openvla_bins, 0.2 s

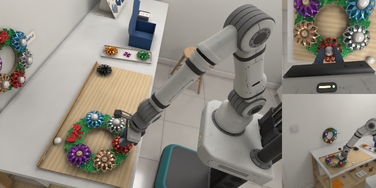R -75 192 804, -48 60 64, 1 -72 69, 29. Camera 1591, 14 -68 -72

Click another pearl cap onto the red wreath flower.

128 128 128 128 128 128 91
